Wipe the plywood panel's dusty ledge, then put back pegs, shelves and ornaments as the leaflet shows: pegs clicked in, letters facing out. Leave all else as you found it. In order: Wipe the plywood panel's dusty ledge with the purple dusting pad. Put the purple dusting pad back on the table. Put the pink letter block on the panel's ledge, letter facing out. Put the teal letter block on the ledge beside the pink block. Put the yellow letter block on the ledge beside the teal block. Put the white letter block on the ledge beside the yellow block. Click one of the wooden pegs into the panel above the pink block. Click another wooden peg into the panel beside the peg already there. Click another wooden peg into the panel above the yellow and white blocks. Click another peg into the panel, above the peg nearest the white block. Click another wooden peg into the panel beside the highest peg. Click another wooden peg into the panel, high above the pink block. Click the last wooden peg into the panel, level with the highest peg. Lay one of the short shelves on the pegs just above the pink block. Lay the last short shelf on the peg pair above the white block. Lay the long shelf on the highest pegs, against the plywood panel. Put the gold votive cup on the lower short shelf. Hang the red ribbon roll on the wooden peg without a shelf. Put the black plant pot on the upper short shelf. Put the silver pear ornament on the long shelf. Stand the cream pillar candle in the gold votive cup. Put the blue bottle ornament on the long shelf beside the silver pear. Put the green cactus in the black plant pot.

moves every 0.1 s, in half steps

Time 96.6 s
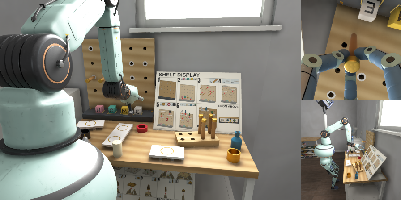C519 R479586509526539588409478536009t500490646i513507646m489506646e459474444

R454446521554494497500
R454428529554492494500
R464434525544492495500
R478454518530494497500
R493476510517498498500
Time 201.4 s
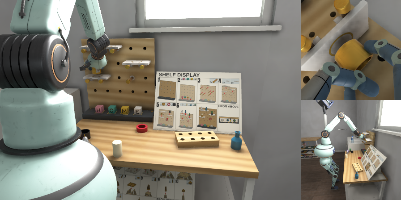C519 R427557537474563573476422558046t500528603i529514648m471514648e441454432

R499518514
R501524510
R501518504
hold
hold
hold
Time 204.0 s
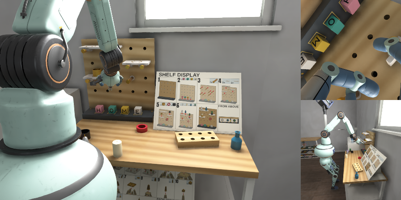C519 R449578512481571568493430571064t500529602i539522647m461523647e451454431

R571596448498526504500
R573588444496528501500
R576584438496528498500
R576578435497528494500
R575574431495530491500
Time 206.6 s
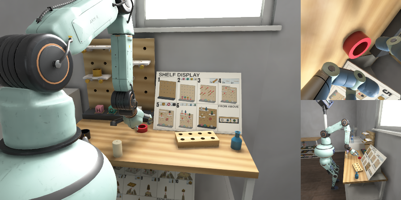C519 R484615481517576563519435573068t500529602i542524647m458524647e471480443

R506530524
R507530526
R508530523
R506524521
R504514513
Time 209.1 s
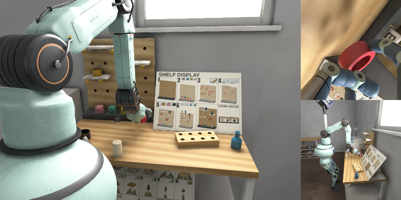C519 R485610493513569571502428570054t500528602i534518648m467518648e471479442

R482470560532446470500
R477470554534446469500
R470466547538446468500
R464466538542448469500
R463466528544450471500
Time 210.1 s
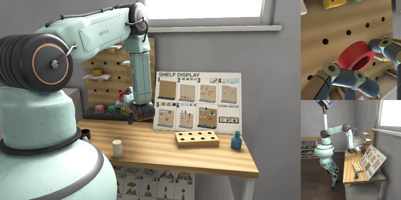C519 R467587509459506591430434473054t500529602i534518648m467518648e483497443

R508436506562484476500
R528436518560496477500
R533452524547504481500
R529472522530508486500
R516486515516506494500
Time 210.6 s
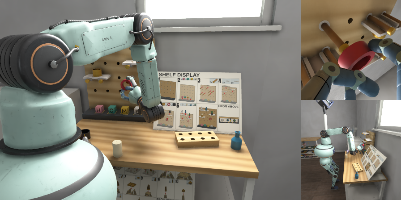C519 R472573513453475585422468447054t500528603i534518648m467518648e486504443

hold
hold
hold
R498500513501500499500
R497498527503498500500
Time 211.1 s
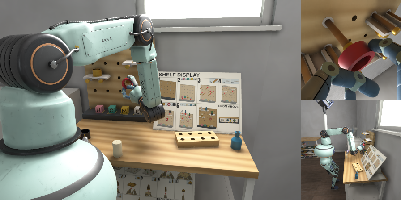C519 R473572515453473584421470446054t500529602i534518648m467518648e486505443

R500498533
R504498534
R504498534
R506500536
R506502533
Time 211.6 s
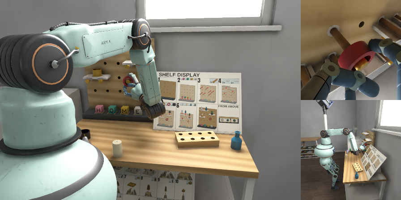C519 R473571525452472583422471445054t500529602i534518648m467518648e484509445

R506504530
R503510524
R502514517
R500512508
hold
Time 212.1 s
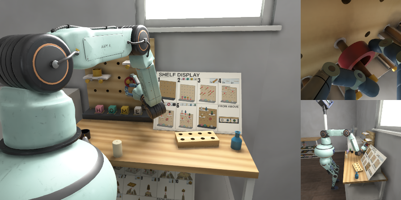C519 R474574530452472583422470445054t500529602i534518648m467518648e483513446

R500500500
hold
Ri506504500m494503500
Ri507504500m493504500
Ri507504500m493504500
hold
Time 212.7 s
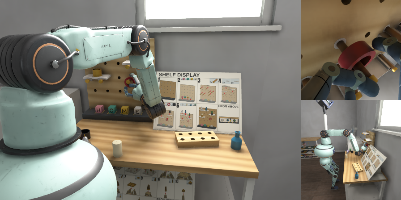C519 R474574530453472584421470446063t500528603i539521648m461521648e483513446

Ri500501499m499501499
Rm501501499
hold
hold
hold
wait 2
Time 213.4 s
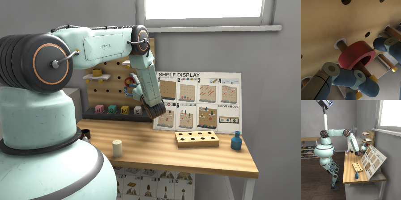C519 R474574530453472584421470446063t500529602i539522647m461522647e483513446

R498500483
R494500464
R493500452
R489504447500498500500
R475514444490492504500
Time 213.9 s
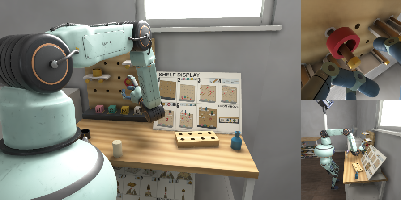C519 R472575519452473584422469446063t500529602i539522647m461522647e484510445

R458524449476486509500
R437540455457478512500
R422552463443470517500
R418558461434470517500
R421560453431472514500
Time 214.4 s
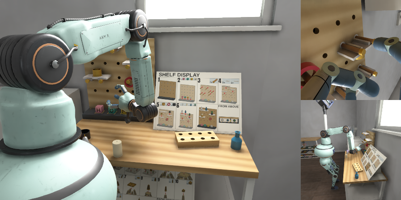C519 R453588507437504577440435454063t500529602i539522647m461522647e482501445

R426560443430476510500
R432560435429478506500
R438556424428480501500
R444554413427484497500
R454552406428488493500
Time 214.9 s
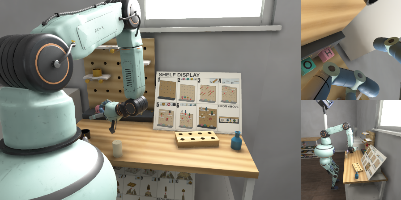C519 R436604486425544550447415495063t500529602i539522647m461522647e476491445

R466546407433490489500
R478534423447494489500
R489520447464496490500
R496510472480498494500
hold
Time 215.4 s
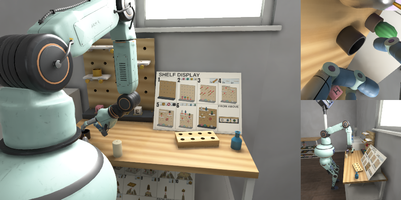C519 R432611470428563529441422522063t500528603i539522647m461522647e471485445

hold
hold
R490514504
R480526508
R474532510
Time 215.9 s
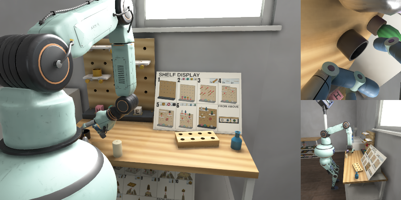C519 R429615471428563528441422522063t500529602i539522647m461522647e470488446

R474532510
R477532510
R478528509
R488514505
R496504501
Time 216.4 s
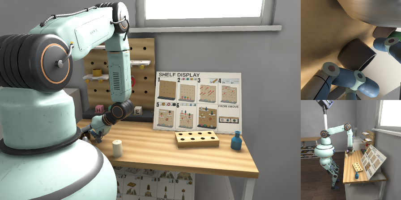C519 R424621473428563528441423522063t500529602i539522647m461522647e466495450

hold
hold
Ri492495499m508496499
Ri492496500m508496500
Ri493496501m507496501
Ri493497501m507496501
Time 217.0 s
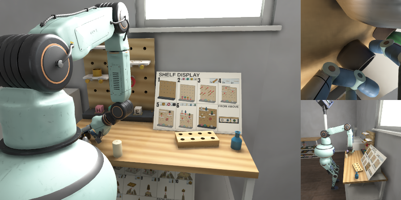C519 R424621473428563529441423522053t500529602i533519647m468519647e465495450

Ri493496500m507496500
Ri492496499m508495499
Ri491496499m509495498
hold
hold
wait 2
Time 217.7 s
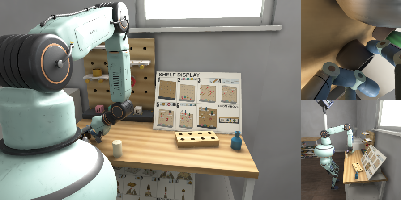C519 R424621473428563529441422522049t500529602i531517648m470516648e465495450

R500482500
R503460500
R507442507497504500500
R516432518496508501500
R538428541491520502500
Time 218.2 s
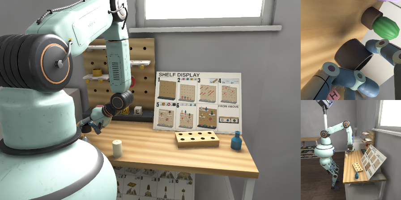C519 R426610475429564530441423525048t500528603i531515648m470514648e465483446

R558424563487530507500
R569422572487534507500
R572422569488534505500
R575418570493532504500
R575418564496530504500
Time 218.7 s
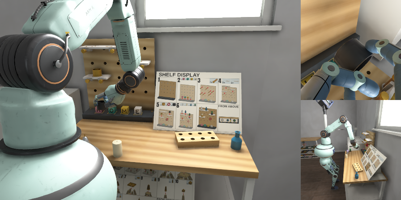C519 R444589493437565543456424548048t500529602i531515648m470514648e468468437

R574412557499526501500
R572408545500520500500
R567398523499508499500
R561390501499498496500
R547382500503494492500
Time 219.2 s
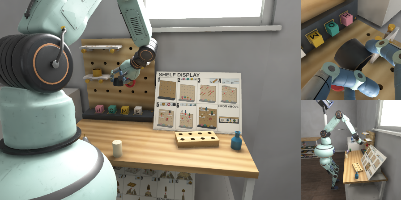C519 R463562503444566550462426555048t500529602i530515648m470514648e469454424

R533380513509496492500
R532392541513506493500
R537410567517520495500
R545444584516536496500
R553472590511548498500
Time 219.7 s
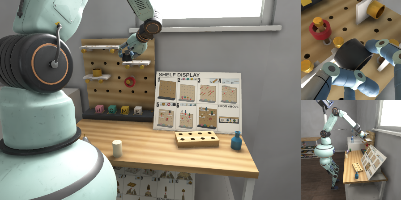C519 R474536516456563564464422551048t500528602i531515648m470514648e465445416

R547498568506544497500
R536510543500532497500
R519510518499518499500
hold
R500502500501502499500
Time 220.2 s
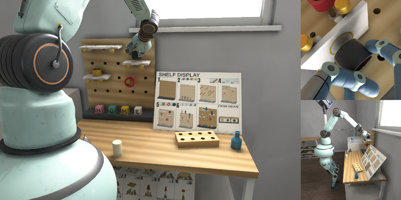C519 R483537526473562573476422558048t500529602i531515648m470514648e465447419

hold
hold
R498508507501502501500
R498516513503502500500
R499522514
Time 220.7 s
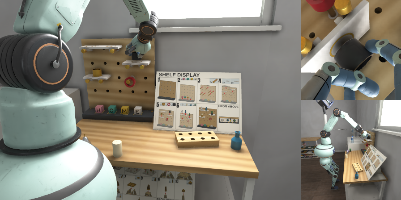C519 R482539528474561575477421557048t500529602i531515648m470514648e465448420

R500520508
R500512503
R500504500
hold
hold
Ri509505500m492505500
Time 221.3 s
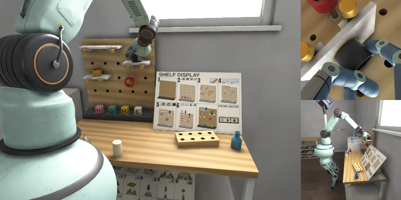C519 R483541529474561575476421556048t500529602i531515648m470514648e465450422

Rm491505500
Ri510505500m491505500
Ri507505499m492505499
Ri502503499m497504499
Ri499502499m500503499
